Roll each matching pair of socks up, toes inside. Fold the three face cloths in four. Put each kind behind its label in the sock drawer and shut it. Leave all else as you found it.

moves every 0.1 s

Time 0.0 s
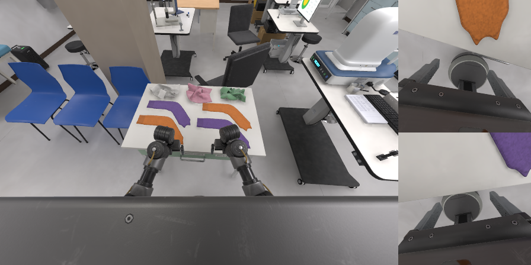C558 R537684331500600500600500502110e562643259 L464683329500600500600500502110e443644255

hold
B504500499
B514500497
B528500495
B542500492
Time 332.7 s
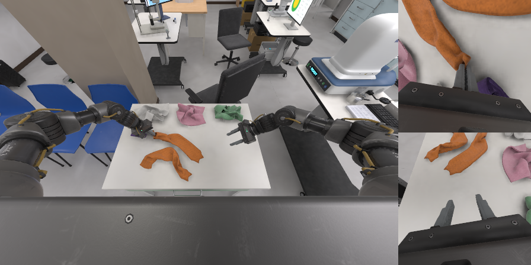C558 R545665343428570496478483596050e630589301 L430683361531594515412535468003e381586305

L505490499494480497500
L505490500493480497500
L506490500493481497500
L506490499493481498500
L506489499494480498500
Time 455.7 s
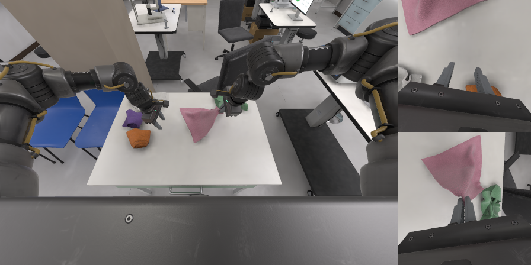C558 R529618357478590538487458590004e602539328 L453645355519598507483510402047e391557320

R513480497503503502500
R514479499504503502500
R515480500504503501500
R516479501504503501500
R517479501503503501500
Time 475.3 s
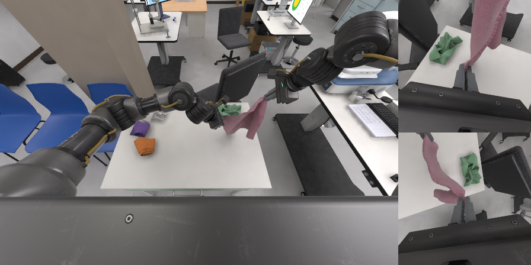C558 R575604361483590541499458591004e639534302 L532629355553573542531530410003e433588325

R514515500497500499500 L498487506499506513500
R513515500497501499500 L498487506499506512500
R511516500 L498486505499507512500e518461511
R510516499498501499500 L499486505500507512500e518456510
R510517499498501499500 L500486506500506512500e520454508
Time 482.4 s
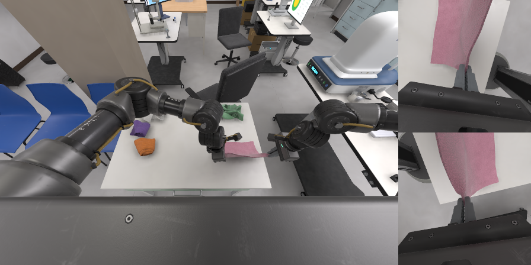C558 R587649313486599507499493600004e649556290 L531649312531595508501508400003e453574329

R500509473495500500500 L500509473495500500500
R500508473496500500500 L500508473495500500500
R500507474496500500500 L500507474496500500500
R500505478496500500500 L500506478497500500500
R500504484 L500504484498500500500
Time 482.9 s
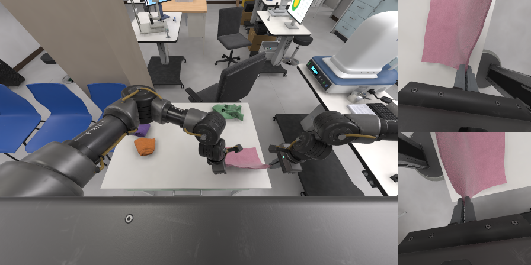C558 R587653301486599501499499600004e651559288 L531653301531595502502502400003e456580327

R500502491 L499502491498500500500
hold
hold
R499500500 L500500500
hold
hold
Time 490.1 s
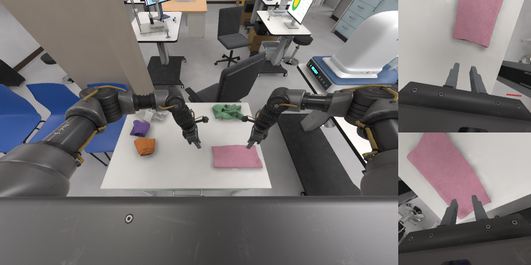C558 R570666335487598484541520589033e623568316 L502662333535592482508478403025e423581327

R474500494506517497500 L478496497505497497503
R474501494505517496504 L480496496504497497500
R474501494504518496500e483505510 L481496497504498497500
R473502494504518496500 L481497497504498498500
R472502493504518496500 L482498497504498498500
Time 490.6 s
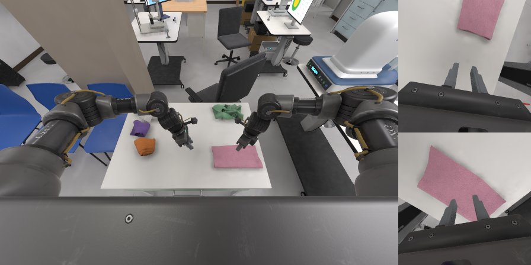C558 R557666332491599497567509574037e617572319 L492661331539592491511485402028e408581322

R471503493504518496505 L483498496504498497500
R472503494504518496500 L484498497504498497500e476498491
R472503494504517495500 L485498498504497497503
R472504495504518495500e459501517 L486498498504498498500
R473505495503518496500e455496517 L487499498504498498500
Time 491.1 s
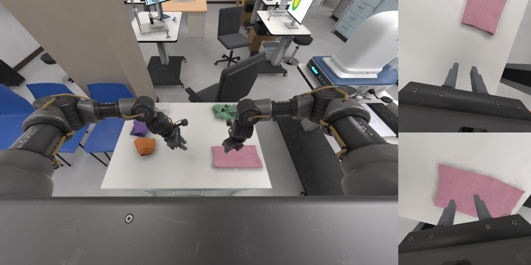C558 R544667329497600505584500554042e600576326 L485659330543590498515491401028e396581317

R472506496502518496500e454499514 L487499499504498497500
R471509495501518495503e451504511 L488500499504499497500
R470512495501518495500e451508507 L489500499504499497500
R473516496501518496500e461525498 L490500499504499497503
R480520497500517497500e477546486 L490500499503499497500
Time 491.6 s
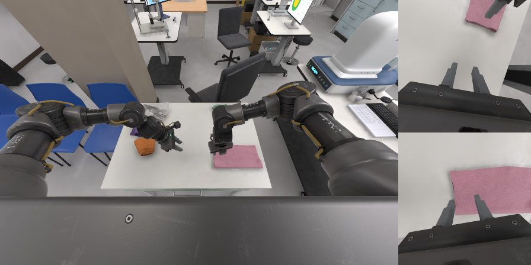C558 R529673327508599507597491522045e578580330 L479659329547588506517498401034e388582311

R490525498500514497500e488548482 L492500499503500497500
R498526498500508498500e492529488 L494500500
R500523499e493510496 L496500500501500498500
R500514499e496501500
R500506500
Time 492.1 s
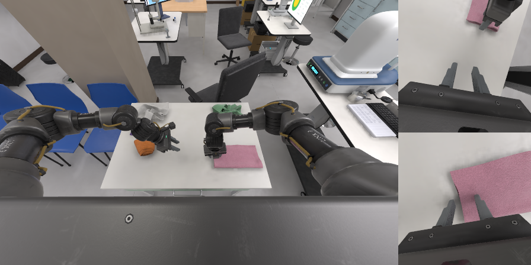C558 R526684326512599506599488509045e573592325 L476659329551586509517500401034e383583307

hold
hold
hold
R500501500
R499503500500501500500e498498501
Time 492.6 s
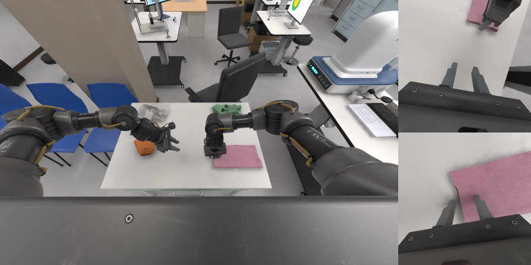C558 R526684326511599506599488509045e573592325 L476659329551586509517500401034e383583307

R500505499e496496502
R500506500e496496502
R500506500e497498501
R500500500
hold
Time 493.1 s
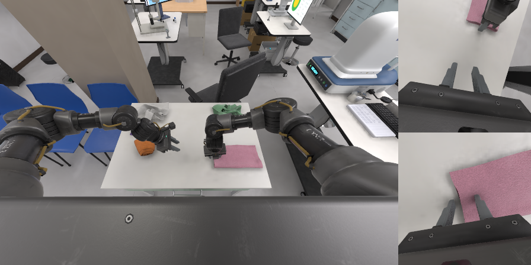C558 R526686326511599506599488508045e572590327 L476659330551586509517500401034e383583308

hold
hold
hold
hold
hold
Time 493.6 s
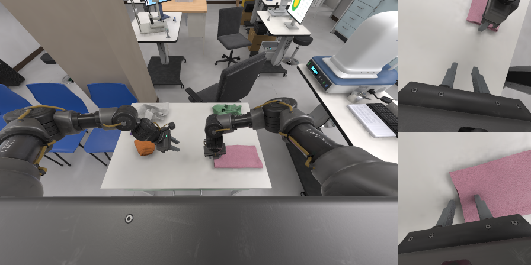C558 R526686326512599506599488508045e572590326 L476659329551586509517500401034e383583307

R500501500
R500502500500500500495
R501502500
R502502500501499499490
R504502500501499497500
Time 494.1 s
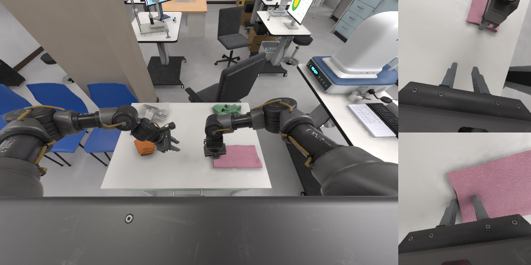C558 R527686326512599506599488508035e572590326 L476659329551586509517500401034e383583307

R504502500500500497495
R505503500500500497500
R505502500500500496495
R506502501501500495500
R506502501500500495494
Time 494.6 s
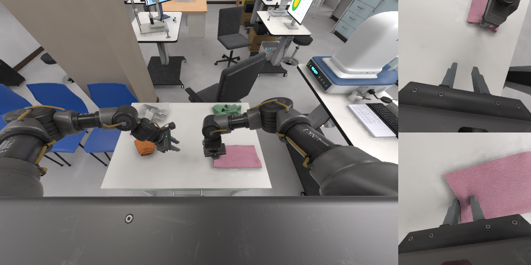C558 R528686326517598507598482509026e569590326 L476659329551586509517500401034e383583307

R506503501500500495500
R505503501500500496500
hold
hold
R505504501500500498495
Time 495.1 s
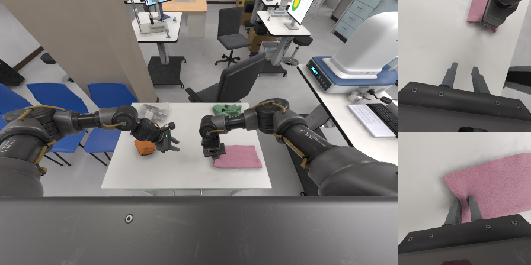C558 R529686326522597507597478509021e567591326 L476659329551586509517500401034e383583308

R506503502501500498500
R505502501501499499492
R506502501501499500492
R505501501500498501494
R504502501500498500494
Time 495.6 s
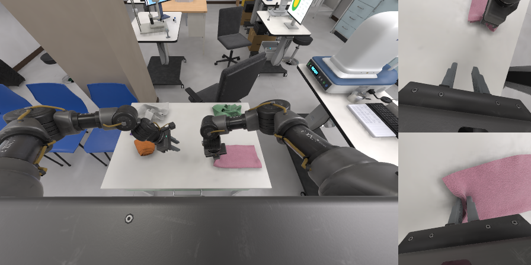C558 R530686327522597508597477510011e568592326 L476659329551586509517500401034e383583307

R503502501500499500494
R501502500500500500495
R501502500500500500495
R501502500500500500495
hold
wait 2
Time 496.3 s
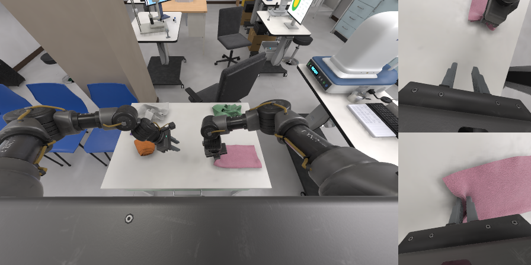C558 R530686327522597508597477511009e568592326 L476659329551586509517500401034e383583307

hold
R502497500500500502500
R504492500500500504500
R506486501499500507500
R508481501499500508500e531484505
R510479501499500509500e534482504
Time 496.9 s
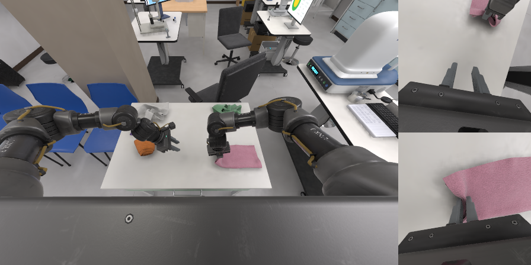C558 R532681327515599508598485512009e576589327 L476659329551586509517500401034e383583307

R511480500499500509500
R513481500499500509500
R515482500499501508500
R517483500499501508500
R519485499499501508500
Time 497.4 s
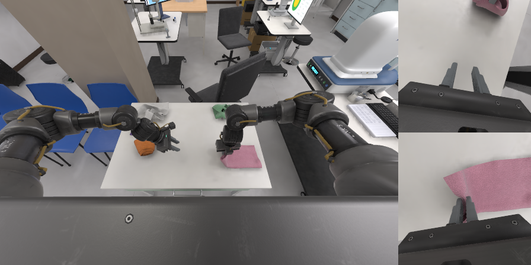C558 R539671327501600506599499511009e595582326 L476659329551586509517500401034e383583307

R519487500499501508500
R520490500499501508500
R520492501499500509500
R521493500499500509500
R522494500499501510500
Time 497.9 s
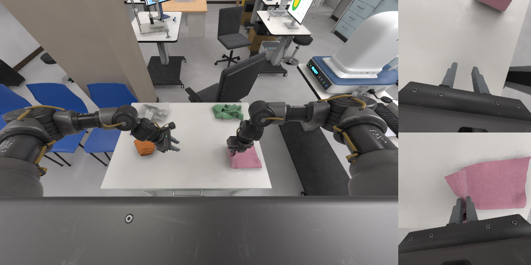C558 R549666327487599505599513510008e616579318 L476659329551586509517500401034e383583307

R522495500499501510500
R523496501499501510500
R522497501499501510500
R522499500499501510500
R521501500500501510500e527495473
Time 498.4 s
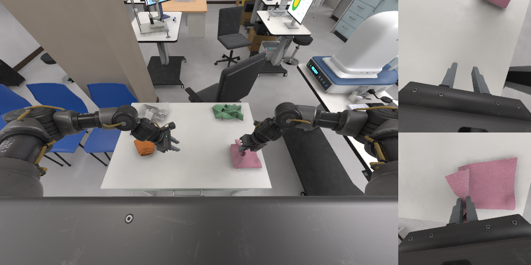C558 R560665328470595503595529508008e634578304 L476659329551586509517500401034e383583307

R521505500500500509500e524496474
R521508500499500510500
R521511500499501510500
R520512501499501510500
R518514500500501510500
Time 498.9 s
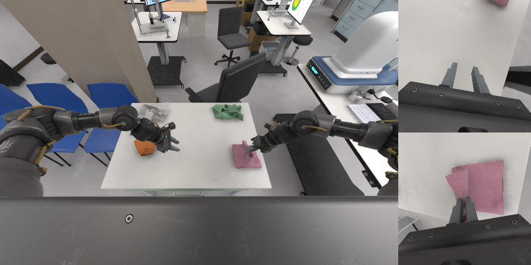C558 R570669328455589502589544507008e644578292 L476660329551586509517500401034e383583307

R517514500500501510500
R516515500500501509500
R515516500500501509500
R513518500500501509500
R512518500499501508500
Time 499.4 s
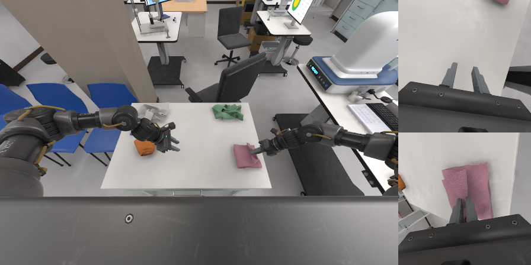C558 R578677328442581502581558505008e646581285 L476660329551586509517500401034e383583307

R509516500499501507500
R506512500500501505500
R503507500
hold
R500501499500500500500
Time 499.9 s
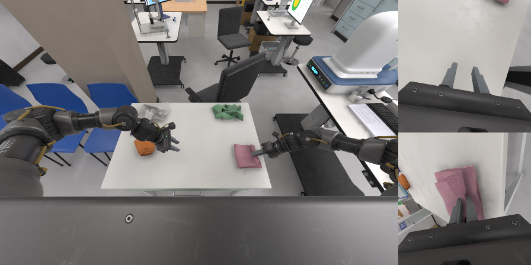C558 R581682328436577502577564504008e646585284 L476660329551586509517500401034e383583307

hold
R500500500
hold
R499499500500500500510
R496498500500500500506
R495495500500500500516
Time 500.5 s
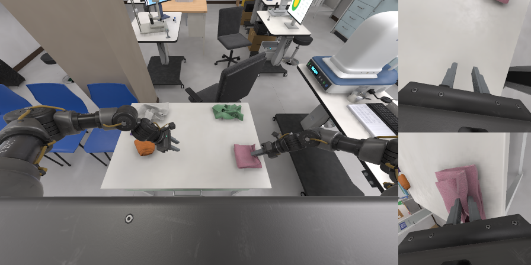C558 R580681328436577502577564504014e646585284 L476660329551586509517500401034e383583307

R495493500
R498491500500500500511
R500490499
R502489499
R503489499
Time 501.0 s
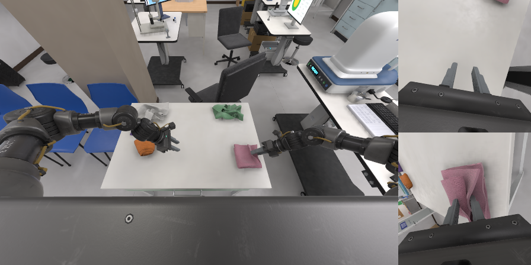C558 R580677328436577502577564504025e647583283 L476660329551586509517500401034e383583307

R504488500
R506488500
R509488500500500501503
R512487499
R513488499
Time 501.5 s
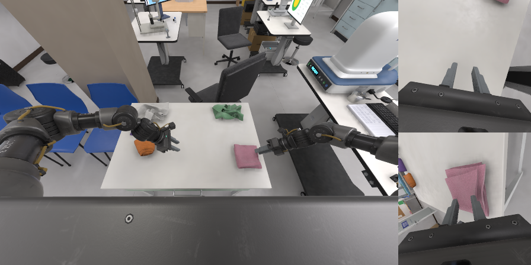C558 R583671328435576503576565504028e650579281 L476660329551586509517500401034e383583307

R512490499
R508493500
hold
hold
hold
R503497506503499500500
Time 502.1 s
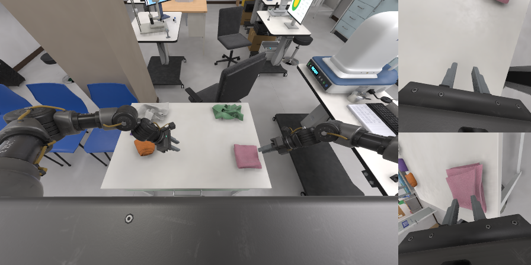C558 R586668328435576502576565504028e651576279 L476660329551586509517500401034e383583307

R507494514507498500500
R510491525512496500500e501492502
R511490532515496501500
R510491537517495501500
R509493539518495501500
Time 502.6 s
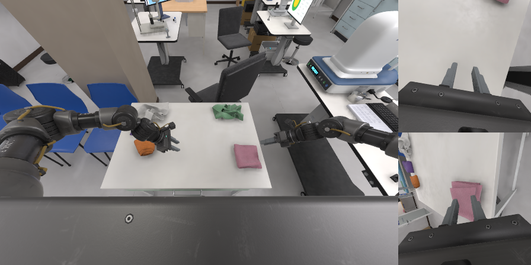C558 R591664340434574514575563522028e651574281 L476659329551586509517500401034e383583307

R506497540517496500500
R504501542516496499500
R502504544516497499500
R501505545516497499500
R500507544516497499500
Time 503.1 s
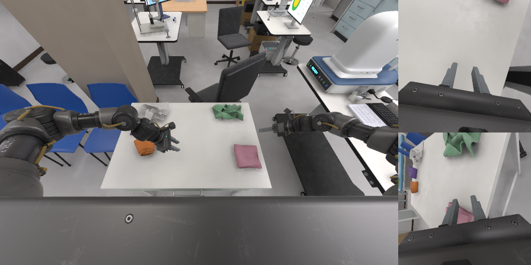C558 R593665361432568529572554543028e646579288 L476659329551586509517500401034e383583307

R498508543516497498500
R495510540517497497500
R492511538517498496497
R487513537518498496500
R484514534517498496500
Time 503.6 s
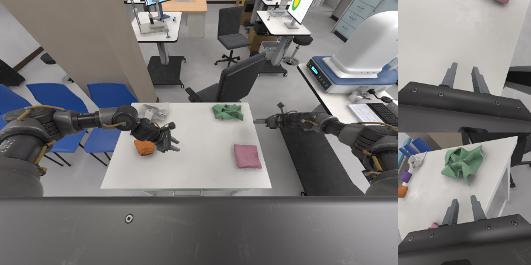C558 R589669381433560543571536560026e634588297 L476659329551586509517500401034e383583307

R484514527514498497500
R487511520511499498500
R492506510
R497502503503501499500
hold
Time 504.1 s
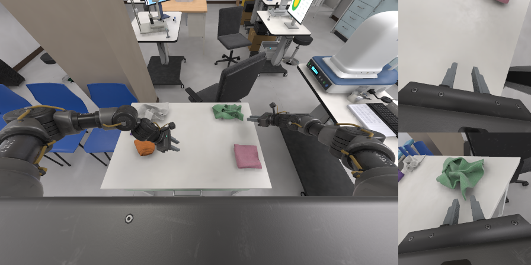C558 R584674390434555551571523567025e626595301 L476659329551586509517500401034e383583307

hold
hold
R499501500500499500500
R497503501
R496504502501499499497
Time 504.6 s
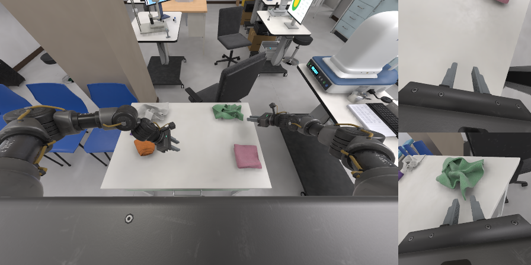C558 R584674390434555551571523567025e626596301 L476659329551586509517500401034e383583307

R496504502502499499500
R496504502502498499500
R496505501501498499500
R496505502501498498500
R496504502
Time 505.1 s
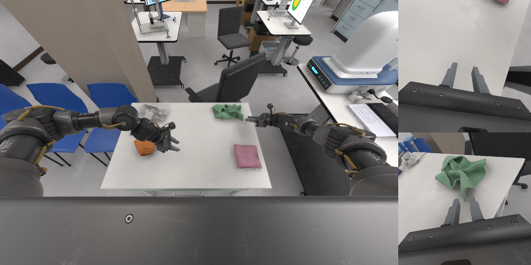C558 R582677391433555551569520570022e622597303 L476659329551586509517500401034e383583307

R496504502502499499500
R496504502502498499500
R496504502502498499500
R496503503502498499497
R495504503501499499497
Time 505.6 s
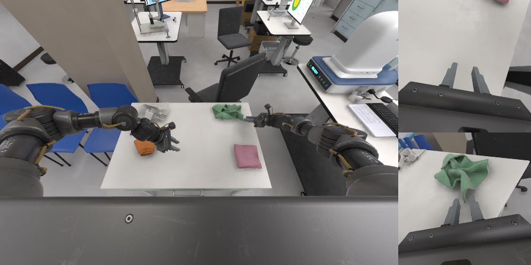C558 R580679392433554550567516572022e619599305 L476659329551586509517500401034e383583307

R495503503
R495503503
R496503503501500500500
R496503503
R496503503
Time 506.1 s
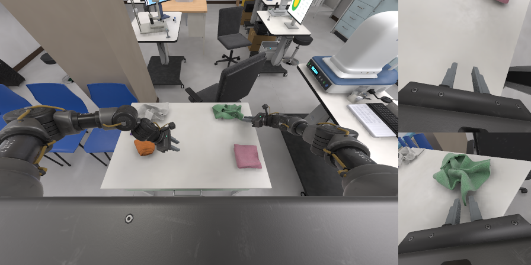C558 R578680393433554551567515573019e615601306 L476659329551586509517500401034e383583307

R495503503
R495503503
R496503504
R496502504
R495502504
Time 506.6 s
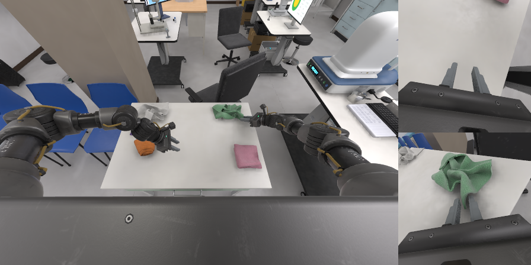C558 R575682395433554551567515573019e611602308 L476659329551586509517500401034e383583307

R496502503
hold
hold
hold
R500500500500500499480
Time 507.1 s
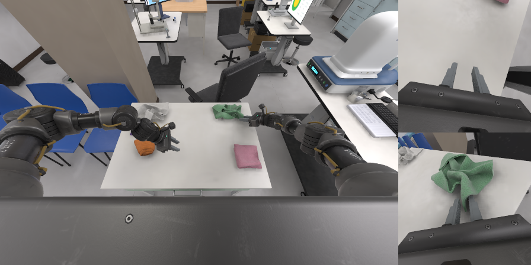C558 R574682396433554551567515573019e609603309 L476659329551586509517500401034e383583307

hold
hold
hold
hold
hold
R500494499500499499500 L501499500500499499500
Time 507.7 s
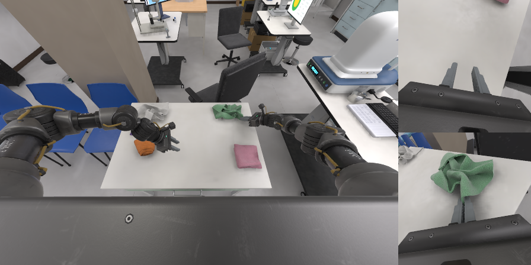C558 R574682396433555551567514573003e609603309 L476659329551586509517500401034e383583307

R500487498500499497500 L501499499501498499500
R501478497501498495500e529475498 L502498498501497498500
R501473496501497493500 L503497498502497497500
R500471494501497492500 L503497499502496496500
R498471494502496491500 L503497499502496496500
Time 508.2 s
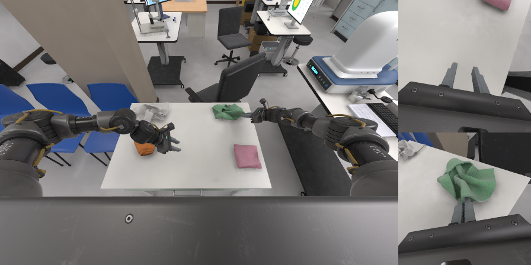C558 R574672395437560549566507575003e621591308 L477659329553584513522502402034e381584305

R498470494502496490500 L504496498502495496500
R497470494502496489500 L504496498502495496500
R496470493501496489500 L504497498502495496500
R495471493501495489500 L504497498503496495500
R495471494502496489500 L504497498503496496500
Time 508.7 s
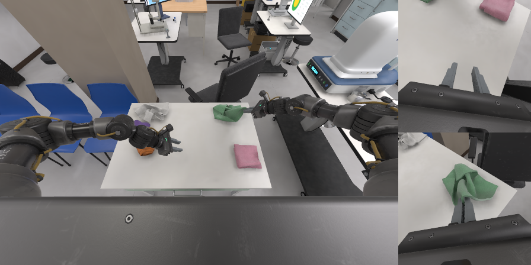C558 R573658391445569548561494579003e630577308 L479657328558579520530503405034e378587301

R493471493502496489500 L503497498502495496500
R493471493502496489500 L504496498502495496500
R492472493501495489500e502472505 L504497498502495495500
R492472493501496489500e501473505 L505497498502496495500
R492472493502496489500e500474505 L504497498503495496500
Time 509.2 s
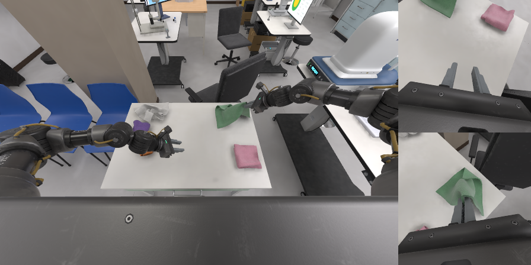C558 R569644388456577547553480583003e633564309 L481655327561574528537504407034e376591296

R491474493502496489500 L504496498503495496500
R490473494501496490500 L505496498503495495500
R488473494501496490500 L505496498502495495500
R487472494502496490500 L504496498502495495500
R486473493502496489500 L504496498503495495500
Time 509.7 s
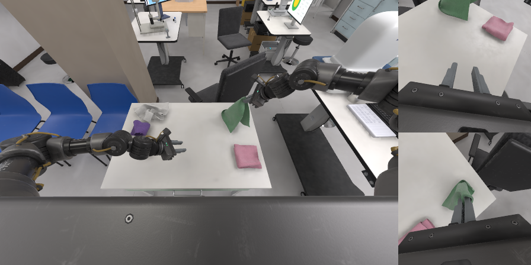C558 R564629384468582547542468585003e630553312 L483653326564567537546505412034e375596292

R486473493501496489500 L504497497503494495500
R485474493501496489500e482473513 L505496497503494495500
R484475493502497489500 L505495498502494495500
R483476492502497489500 L505496498502495495500
R483477492501496490500 L505496498503495495500
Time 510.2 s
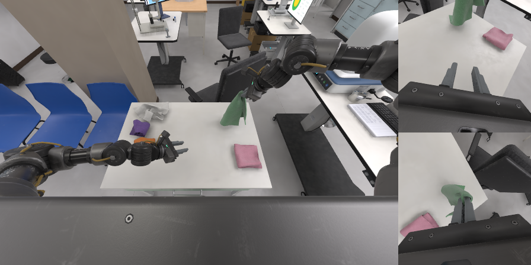C558 R556616381481586548530458586003e622540318 L485650325565560546555504416034e375601286

R483478491501496490500 L505497498503495496500
R483480490501497490500 L504496498503495496500
R481480490502497490500 L505496498503495495500
R480481489502497491500 L504496498502495495500
R479482488501497492500 L504496498502495496500e505510488
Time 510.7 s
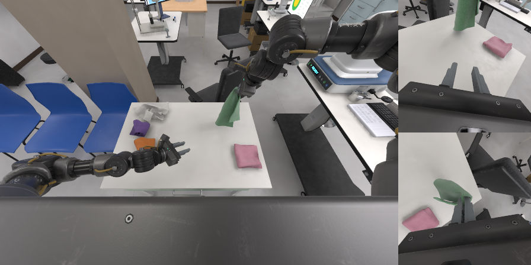C558 R548607376491586549519453586003e610529323 L487649324565554553561504421034e376609279

R478483487501497492500 L504496498502495496500
R478484486501497491500e462468506 L505497498503495496500
R477485486501497491500e458466503 L504498498503495496500
R476485486501497492500e456465500 L504496498503495495500
R476487485501497492500e456468498 L503496498502495495500
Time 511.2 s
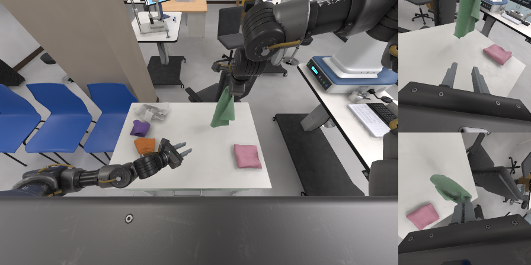C558 R537599369500586551508449586003e591516326 L489648324564547561568502427034e379616272

R476489485501497493500e455468495 L504496498502495496500
R477490486501498493500e456472494 L504497498502496497500
R481493488501498495500e466482495 L503498499502497497500
R486495491501498496500e476491497 L502498500501497497500
R492498495e487496498
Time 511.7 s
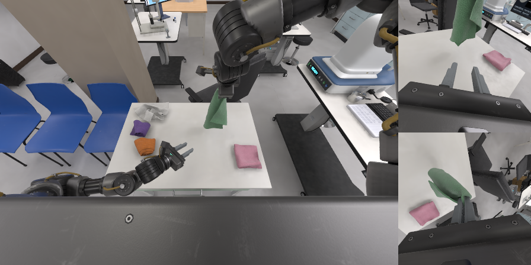C558 R526595363507584553499447585003e573505323 L491647323563541566573500432034e383621267

hold
hold
hold
hold
hold
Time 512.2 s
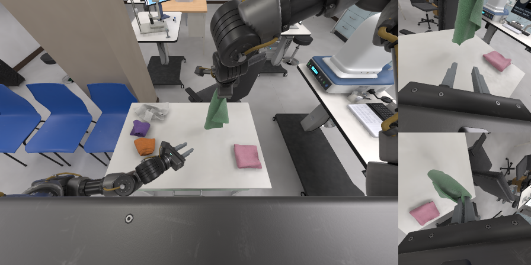C558 R526595362507584553499447585003e571504323 L491647323562541567573500432034e383622267

hold
hold
hold
hold
hold
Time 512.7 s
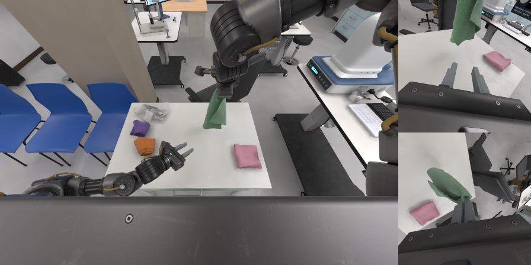C558 R526595362507585553499447585003e571504323 L491647323562541567573500432034e383622267

hold
hold
hold
hold
hold
